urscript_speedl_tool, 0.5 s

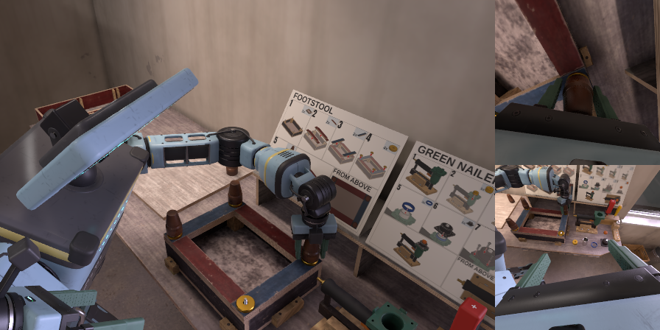R -190 459 347, 64 56 53, 75 -28 -60, 110. L 166 798 786, 0 100 0, 100 0 4, 56. Base. Camera 923, 0 54 84, 100 1 0

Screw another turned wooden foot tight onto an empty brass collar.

speedl(in_tool([0.000, 0.000, 0.000, 0.00, 0.00, 0.00]), a=5) # right
rq_move(0) # right
speedl(in_tool([-0.001, -0.001, -0.001, 0.00, 0.00, 0.01]), a=5) # left
rq_move(168) # left
set_base([0.000, 0.000, 0.000])
